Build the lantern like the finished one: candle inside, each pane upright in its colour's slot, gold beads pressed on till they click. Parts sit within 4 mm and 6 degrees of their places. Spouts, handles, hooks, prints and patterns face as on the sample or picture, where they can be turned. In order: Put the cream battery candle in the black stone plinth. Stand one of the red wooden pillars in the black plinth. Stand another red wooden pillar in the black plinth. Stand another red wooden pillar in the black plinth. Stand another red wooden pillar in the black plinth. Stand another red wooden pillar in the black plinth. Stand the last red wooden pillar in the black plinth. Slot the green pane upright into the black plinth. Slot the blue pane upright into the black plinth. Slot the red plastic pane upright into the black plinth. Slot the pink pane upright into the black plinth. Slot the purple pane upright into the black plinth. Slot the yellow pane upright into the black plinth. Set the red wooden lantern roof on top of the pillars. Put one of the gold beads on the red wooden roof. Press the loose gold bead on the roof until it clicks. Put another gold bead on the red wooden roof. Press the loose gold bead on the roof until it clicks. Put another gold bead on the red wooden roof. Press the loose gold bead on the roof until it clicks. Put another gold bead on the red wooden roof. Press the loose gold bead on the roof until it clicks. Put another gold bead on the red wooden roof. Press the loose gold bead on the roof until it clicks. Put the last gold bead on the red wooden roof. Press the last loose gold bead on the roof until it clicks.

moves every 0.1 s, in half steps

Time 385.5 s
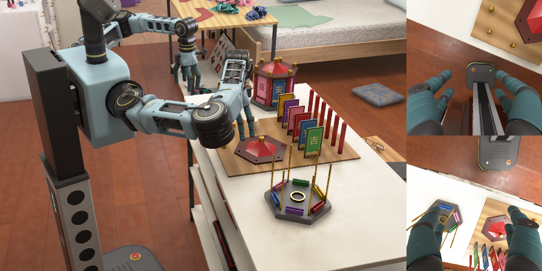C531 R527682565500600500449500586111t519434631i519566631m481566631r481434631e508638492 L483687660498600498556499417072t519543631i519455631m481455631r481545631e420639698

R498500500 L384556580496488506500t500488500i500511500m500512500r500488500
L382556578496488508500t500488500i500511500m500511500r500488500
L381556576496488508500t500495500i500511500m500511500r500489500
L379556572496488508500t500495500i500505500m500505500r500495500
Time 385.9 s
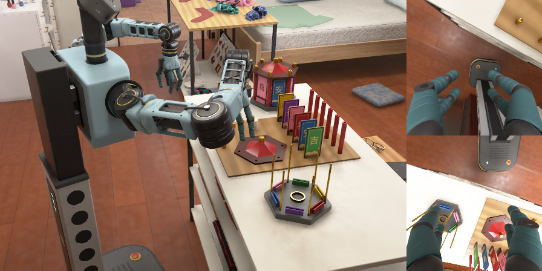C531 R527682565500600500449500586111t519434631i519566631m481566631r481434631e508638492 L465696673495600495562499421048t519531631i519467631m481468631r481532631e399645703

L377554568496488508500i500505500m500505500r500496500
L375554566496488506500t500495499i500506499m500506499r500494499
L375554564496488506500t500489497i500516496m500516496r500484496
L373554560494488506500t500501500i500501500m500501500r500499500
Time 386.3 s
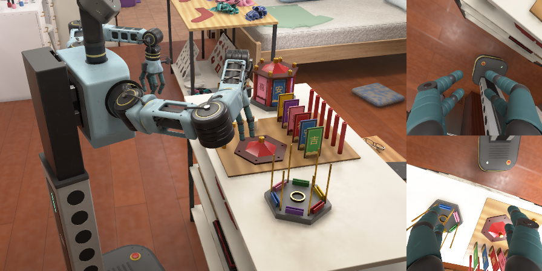C531 R527682565500600500449500586111t519434631i519566631m481566631r481434631e508638492 L448704682493599493566499425036t519526630i519474631m481474631r481526631e377649702

L373554556494488506500t500503501
L370554552496488506500
L370554550496488508500e391506435
Re502504502 L368552546496488508500m500498500e399506431
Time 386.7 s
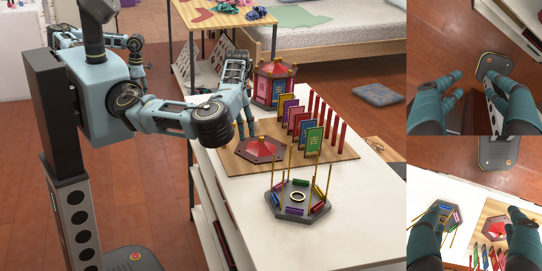C531 R527682565500600500449500586111t519434631i519566631m481566631r481434631e508638492 L425714692490599488572499430041t519529631i519472631m481472631r481528631e357650693

L368552544496488506500
L368550542496488506500
L366552538494488506500
L364550536494490506500e437492431
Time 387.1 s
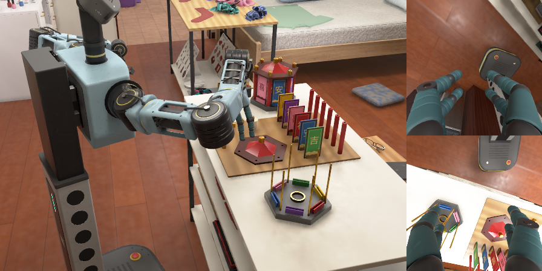C531 R527682565500600500449500586111t519434631i519566631m481566631r481434631e508639492 L407721698488598485576499435041t519529631i519471631m481471631r481529631e343650681

L363550534496490506500e447492432
L363550532496488506500e455492438
L365550532496488506500e465492448
L377546530496490504500e476492461
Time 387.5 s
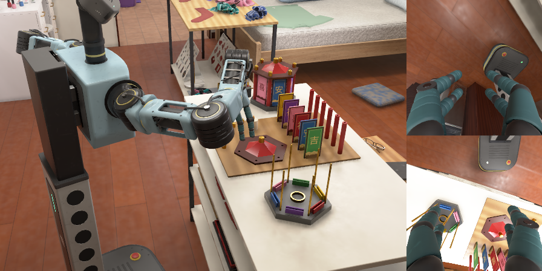C531 R527682565500600500449500586111t519434631i519566631m481566631r481434631e508639492 L383730704486597481580499440041t519529631i519471631m481471631r481529631e335649671

L395538525496492504500e485494473
L421528518498494502500e491496482
L445520513e496500490
L464510508500496502500e496498492
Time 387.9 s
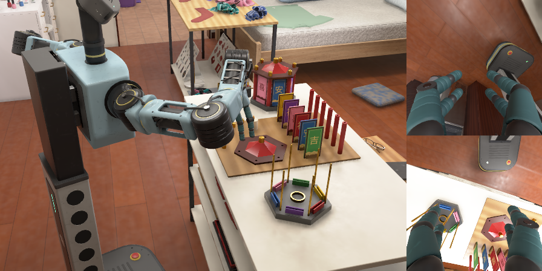C531 R527682565500600500449500586111t519434631i519566631m481566631r481434631e508639492 L371735707486597479582499443041t519529631i519471631m481471631r481529631e333648667

L478506503e498500496
hold
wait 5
L498498498
hold
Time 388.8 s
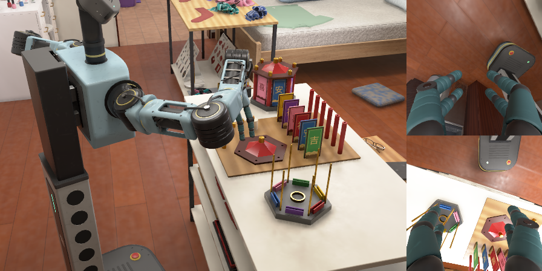C531 R527682565500600500449500586111t519434631i519566631m481566631r481434631e508639492 L369736707486597479583500444041t519529631i519471631m481471631r481529631e333648667

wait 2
R500498498 L500498498
R500488498e498484500 L500488498e500490500
R500470498e500470500 L500470498e500476498
R498450498e500452500 L498450498e500456498
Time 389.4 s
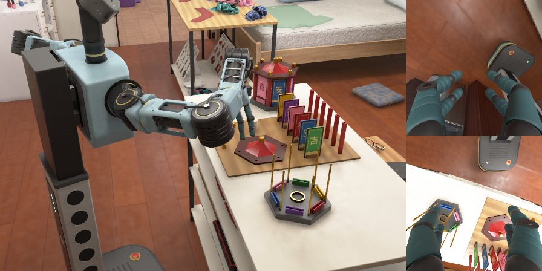C531 R527680565500600500449500586111t519434631i519566631m481566631r481434631e508637492 L369734707486597479583500444041t519529631i519471631m481471631r481529631e333647666

R498438498e500442500 L498438498e500444498
R498434498e500440500 L498434498e500440498
R500440498e500442500 L500440498e500442500
R500454498e500446498 L500452498e502446504
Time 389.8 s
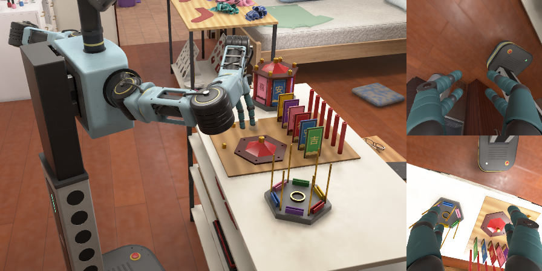C531 R527670565500600500449500586111t519434631i519566631m481566631r481434631e508628492 L368724707486597479583500444041t519529631i519471631m481471631r481529631e332638666

hold
hold
hold
hold
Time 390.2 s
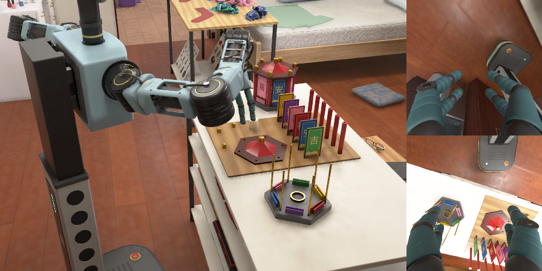C531 R527667565500600500449500586111t519434631i519566631m481566631r481434631e508623492 L369721707486597478583500444041t519529631i519471631m481471631r481529631e333633666

hold
B500500497
R498498498 B501501491
B503502483
B505503475
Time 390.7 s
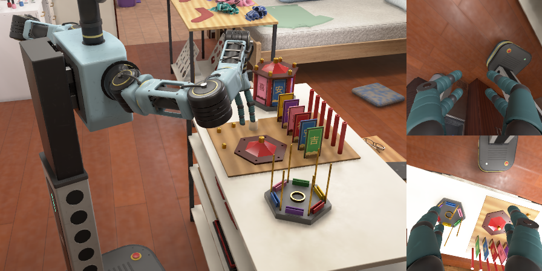C531 R527667563500600500451500587111t519434631i519566631m481566631r481434631e506623490 L372721708485597479581500442041t519529631i519471631m481471631r481529631e335633669

B506503467
B507504459
B508505452
B509506445
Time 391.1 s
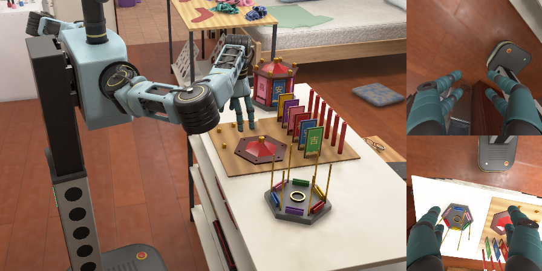C531 R526667552500600500462500592111t519434631i519566631m481566631r481434631e497623483 L390721715483597481574500433041t519529631i519471631m481471631r481529631e348633680

B510506439
B511506434
B512507429
B512507424
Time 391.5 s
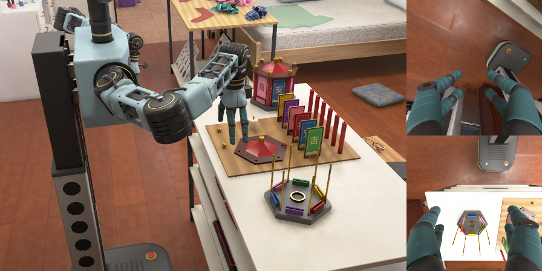C531 R522667535500600500480500598111t519434631i519566631m481566631r481434631e480623472 L420721721479597484560500420041t519529631i519471631m481471631r481529631e372633694

B513507421
B514508419
B514508417
B514508416
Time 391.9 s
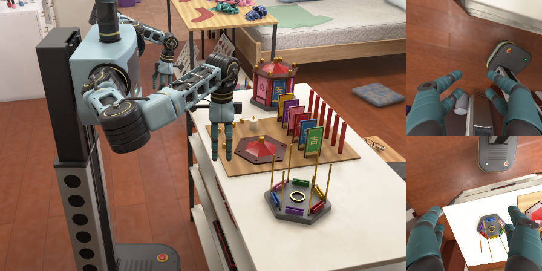C531 R514667517500600500501500600111t519434631i519566631m481566631r481434631e457623463 L453721720477597489542500409041t519529631i519471631m481471631r481529631e405633705

B514508416
B514508416
B514508417
B514508420
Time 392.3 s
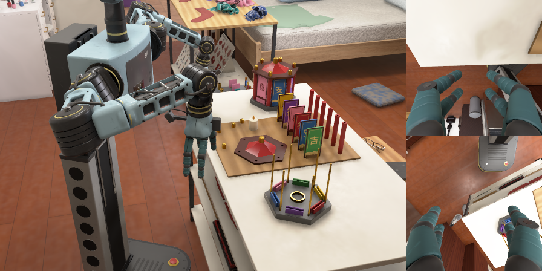C531 R498667496500600500529500596111t519434631i519566631m481566631r481434631e431623461 L496721709474597496515500401041t519529631i519471631m481471631r481529631e441633708

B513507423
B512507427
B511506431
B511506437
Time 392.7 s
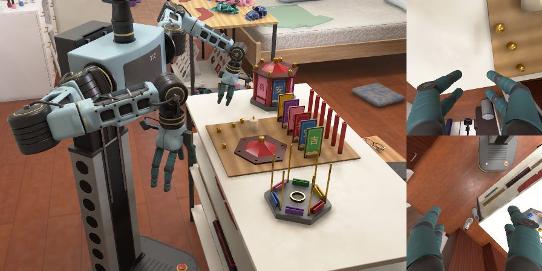C531 R484667485500600500547500588111t519434631i519566631m481566631r481434631e409623464 L523721694474597501495500400041t519529631i519471631m481471631r481529631e473633703

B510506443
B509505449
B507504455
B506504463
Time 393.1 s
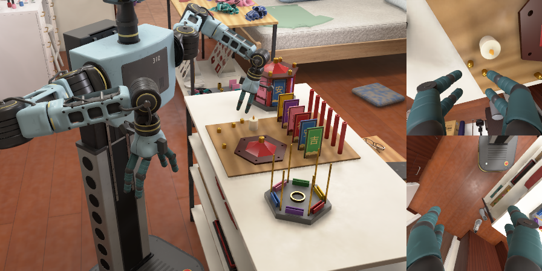C531 R471667478500600500561500579111t519434631i519566631m481566631r481434631e394623469 L543721677475597505479500402041t519529631i519471631m481471631r481529631e494633695

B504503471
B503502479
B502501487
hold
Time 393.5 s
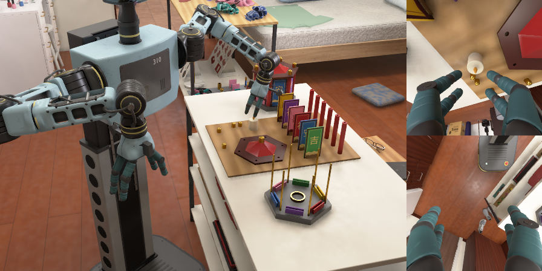C531 R463667475500600500567500574111t519434631i519566631m481566631r481434631e387623472 L552721668475597507471500404041t519529631i519471631m481471631r481529631e503633690

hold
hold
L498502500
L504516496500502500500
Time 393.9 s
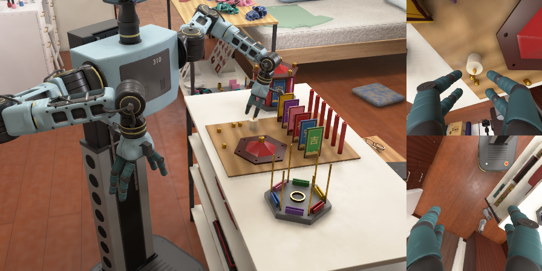C531 R463667475500600500567500574111t519434631i519566631m481566631r481434631e387623472 L552721668475597507471500404041t519529631i519471631m481471631r481529631e503633690

L510532494
L510550494
L506560496500502500500
L502556498
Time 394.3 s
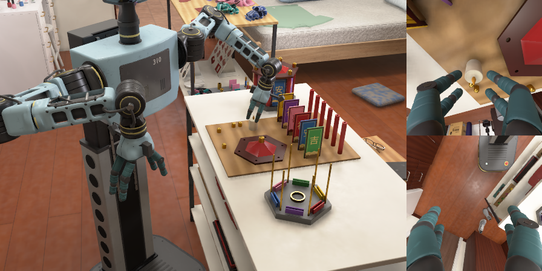C531 R463667475500600500567500574111t519434631i519566631m481566631r481434631e387623472 L554728667475596508470500405041t519529631i519471631m481471631r481529631e508634689

L498544500e520514493
L498528500
L498516500
hold
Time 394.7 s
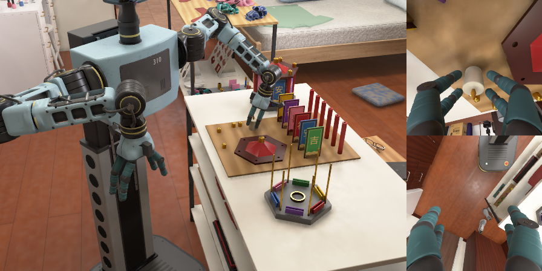C531 R463667475500600500567500574111t519434631i519566631m481566631r481434631e387623472 L554734667475596508469500405041t519529631i519471631m481471631r481529631e511636688

L498504500
hold
hold
hold
L496500502t500495500i500505500m500505500r500495500
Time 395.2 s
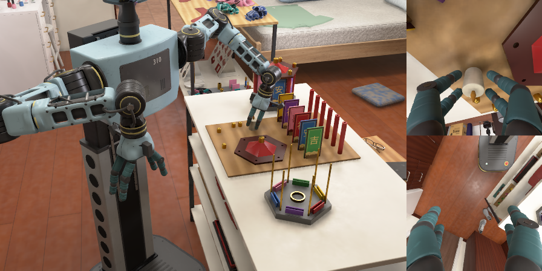C531 R463667475500600500567500574111t519434631i519566631m481566631r481434631e387623472 L554734667475597508469500405041t519529631i519471631m481471631r481529631e511636688

L494500504
Lt500495500i500505500m500505500r500495500
Lt500495500i500505500m500505500r500495500
L498500502t500495500i500505500m500505500r500495500
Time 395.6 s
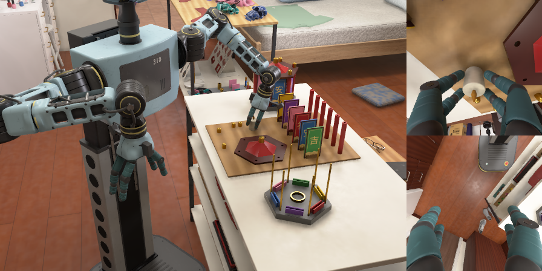C531 R463667475500600500567500574111t519434631i519566631m481566631r481434631e387623472 L553734667475597508469500405031t519523631i519476631m481476631r481524631e511636688

Lt500495500i500505500m500505500r500495500
Lt500495500i500505500m500505500r500495500
Lt500495500i500505500m500505500r500495500
Lt500495500i500505500m500505500r500495500
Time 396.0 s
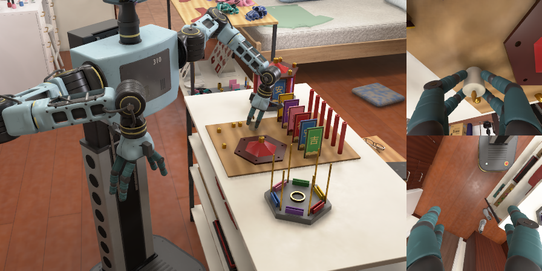C531 R463667475500600500567500574111t519434631i519566631m481566631r481434631e387623472 L553735667475597508469500405021t519518631i519481631m481481631r481519631e511636688

Lt500497499i500504499m500504499r500496499
Lt500493497i500511496m500511496r500489496
Lt500488495i500519492m500518492r500482492
Lt500487494i500520491m500520491r500481491
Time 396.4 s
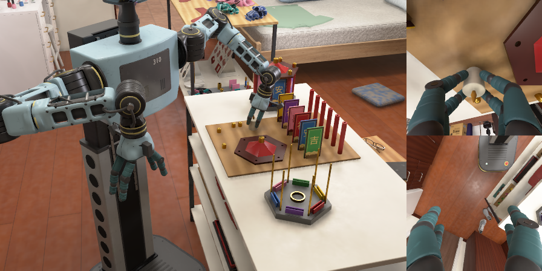C531 R463667475500600500567500574111t519434631i519566631m481566631r481434631e387623472 L553735667475597508469500405017t519516631i519483631m481483631r481516631e511636688

Lt500488495r500482492
Lm500518493r500483493
L498494500
L498474496500498500500
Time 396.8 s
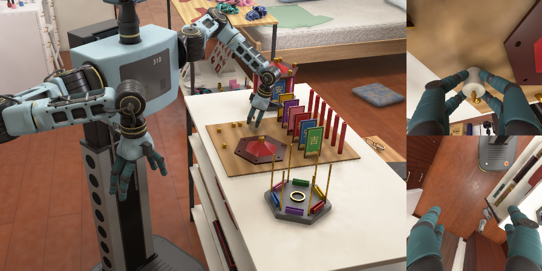C531 R463667475500600500567500574111t519434631i519566631m481566631r481434631e387623472 L553734667475597508469500405015t519515630i519483631m481484630r481515630e511636688

L500450490500496500500
L504424466500492500500
L509406441500488500500e488494505
L516400415500486500500e504502500
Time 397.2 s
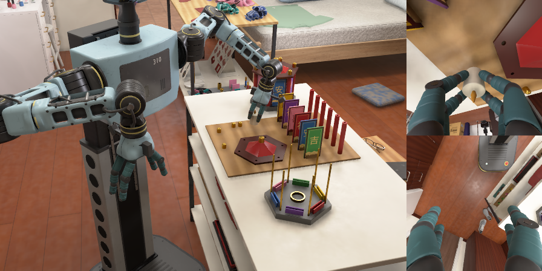C531 R463667475500600500567500574111t519434631i519566631m481566631r481434631e387623472 L554725663475597507473500404015t519515630i519483631m481484630r481515630e508634689

L519400399500484500500
L521406389500484500500
L522410383500484500500
L522412381500484500500
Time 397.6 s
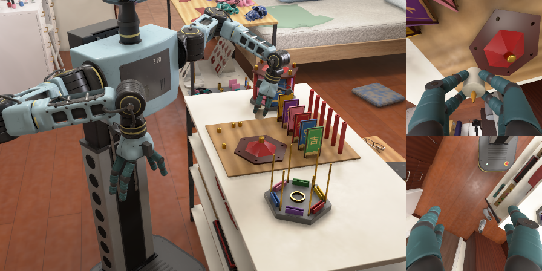C531 R463667475500600500567500574111t519434631i519566631m481566631r481434631e387623472 L558710646475597505481500402015t519515630i519483631m481484630r481515630e513635688

L522416379500482502500
L522420377500482502500
L522424373500482500500
L522428371498484500500
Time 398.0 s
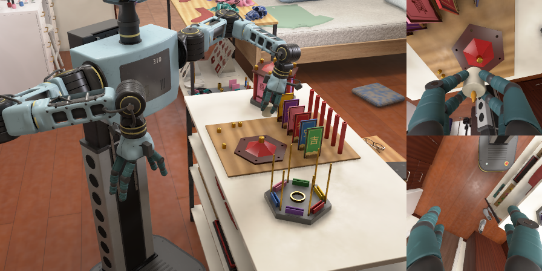C531 R463667475500600500567500574111t519434631i519566631m481566631r481434631e387623472 L562697627474597503490501400015t519515630i519483631m481484630r481515630e525635682

L524432369498484500500
L524438367498484500500
L526446365498482500500
L525454361500482500500
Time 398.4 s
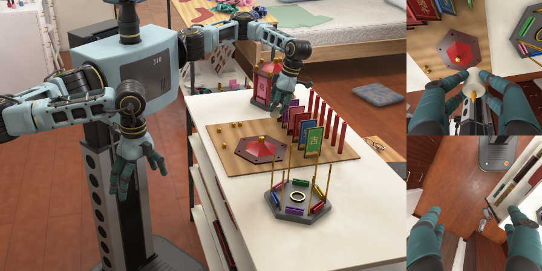C531 R463667475500600500567500574111t519434631i519566631m481566631r481434631e387623472 L566687606474597501499501400015t519515630i519483631m481484630r481515630e540634671

L525462359498482500500
Re504500500 L525472357498484500500e573484386
L525480357498484498500
L527490357500484498500
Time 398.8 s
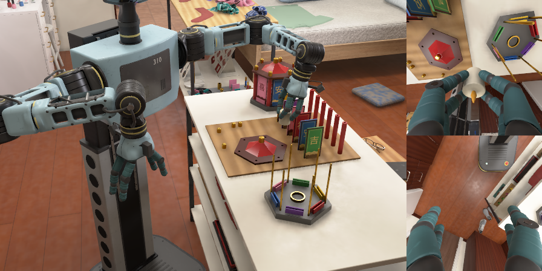C531 R463667475500600500567500574111t519434631i519566631m481566631r481434631e387623472 L571682583474596498508501400015t519515630i519484631m481484630r481515630e552633653

L527496357500484498500
L527508357498482498500
L527522359498484498500
L524546371498486498500
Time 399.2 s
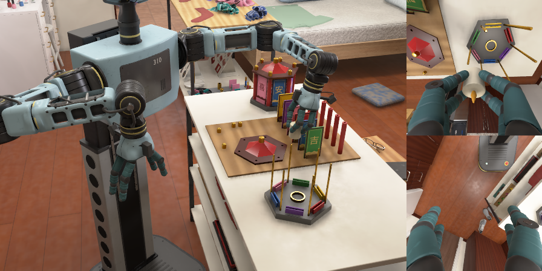C531 R463667475500600500567500574111t519434631i519566631m481566631r481434631e387623472 L576682560474596496517501402015t519515630i519484631m481484630r481515630e559632632

L521568391
L515582427
L508584462t499490496i501519491m501518492r501484493
L505570486
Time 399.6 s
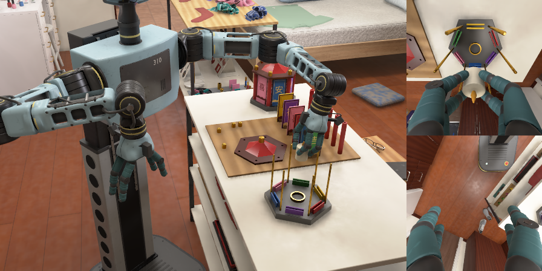C531 R463667475500600500567500574111t519434631i519566631m481566631r481434631e387623472 L578693545474596495521501402015t519515630i519484631m481484630r481515630e559636617

L502550500
L500532504
L500518504i501518492m501517493r501483493
hold
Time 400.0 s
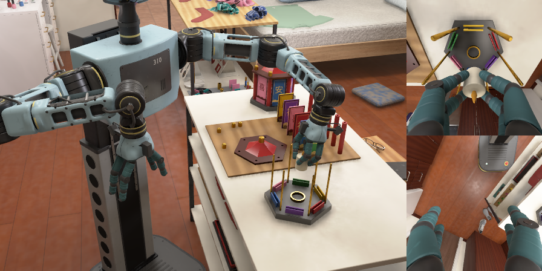C531 R463667475500600500567500574111t519434631i519566631m481566631r481434631e387623472 L579700545474597495521500402015t519516630i519484630m481484630r481516630e559638617

hold
hold
hold
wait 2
L498520502
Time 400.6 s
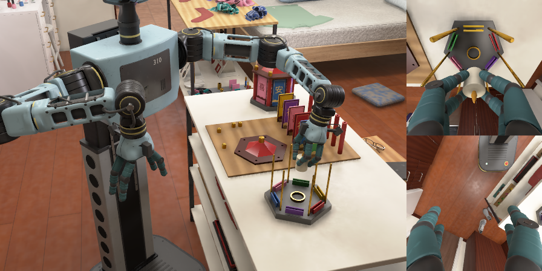C531 R463667475500600500567500574111t519434631i519566631m481566631r481434631e387623472 L579701545475597495521500402015t519516630i519484630m481484630r481516630e559638617

L498542504
L498572504
L500592504
L500596504
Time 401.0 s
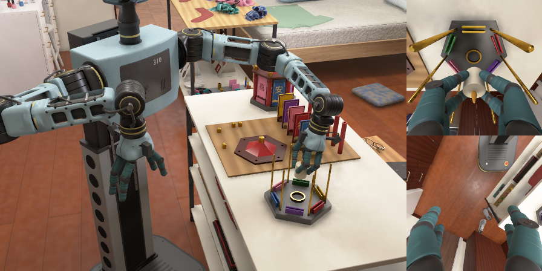C531 R463667475500600500567500574111t519434631i519566631m481566631r481434631e387623472 L579710545474597495521500402015t519516630i519484630m481484630r481516630e559642616

L500588504
L498568504
L498548504
L498530502i501518492m501517493r501483493
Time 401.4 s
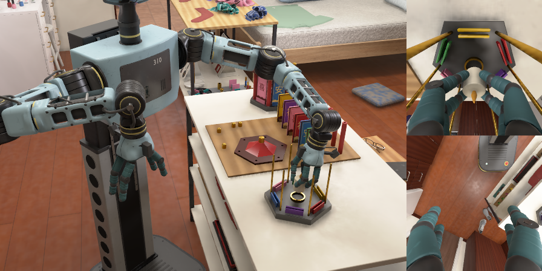C531 R463667475500600500567500574111t519434631i519566631m481566631r481434631e387623472 L579722546474596495521500402015t519516630i519484630m481484630r481516630e558648613

L498518502i501518492m501517493r501483493
Li501518492m501517493r501483493
Li501518492m501517493r501483493
Li501518492m501517493r501483493
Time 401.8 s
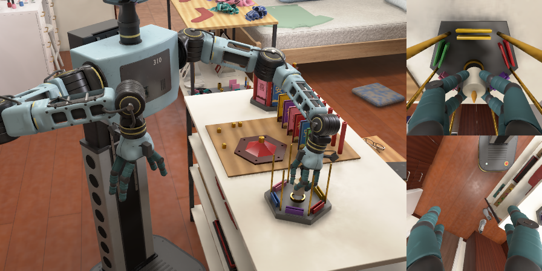C531 R463667475500600500567500574111t519434631i519566631m481566631r481434631e387623472 L579725546475597495521500402015t519516630i519484630m481484630r481516630e557649613

Li501518492m501517493r501483493
Li501518492m501517493r501483493
Li501518492m501517493r501483493
L498500502i501518492m501517493r501483493
L498504502i501518492m501517493r501483493
L498508502i501518492m501517493r501483493
L498512502i501518492m501517493r501483493
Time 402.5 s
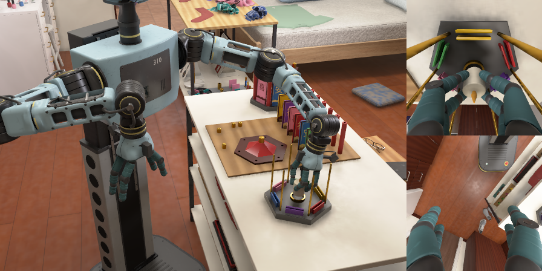C531 R463667475500600500567500574111t519434631i519566631m481566631r481434631e387623472 L579725546475597495521500402015t519516630i519484630m481484630r481516630e557649613

L498512502i501518492m501517493r501483493
L498512502i501518492m501517493r501483493e498500492
L498512502i501518492m501517493r502483493
L498512502i502518492m502517493r502483493
